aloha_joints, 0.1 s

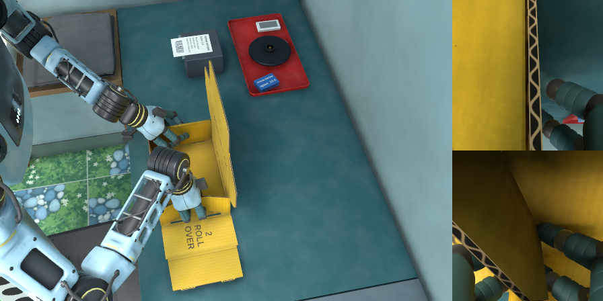R joints 15 25 -50 104 19 -87 -36, 397 -100 17, 18 0 -98, 5 100 1, 0, tips 18 -1 123, 19 14 127, -19 7 126, -19 -8 126. L joints 0 33 -53 116 -16 -67 -29, 404 109 41, 66 -3 -75, 6 100 2, 5, tips 19 9 129, 19 -12 128, -19 -12 128, -19 9 130. Torso joints 773. Base. Camera 346 -615 1022, 14 54 -83, 97 -26 -1
[0.003, 0.568, -0.923, 2.025, -0.287, -1.171, -0.508, 0.04, 0.019, 0.009, 0.129, 0.019, -0.012, 0.128, -0.019, -0.012, 0.128, -0.019, 0.009, 0.130, 0.262, 0.430, -0.871, 1.812, 0.336, -1.524, -0.629, 0.00, 0.018, -0.001, 0.123, 0.019, 0.014, 0.127, -0.019, 0.007, 0.126, -0.019, -0.008, 0.126, 0.773, 0.000, 0.000, 0.000]

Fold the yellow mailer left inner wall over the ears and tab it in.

[0.005, 0.557, -0.929, 1.997, -0.294, -1.157, -0.504, 0.04, 0.019, 0.009, 0.128, 0.019, -0.012, 0.128, -0.019, -0.010, 0.128, -0.019, 0.001, 0.126, 0.255, 0.426, -0.890, 1.786, 0.303, -1.498, -0.619, 0.00, 0.019, 0.005, 0.121, 0.019, 0.007, 0.127, -0.019, -0.002, 0.121, -0.019, 0.004, 0.119, 0.772, 0.000, 0.000, 0.000]
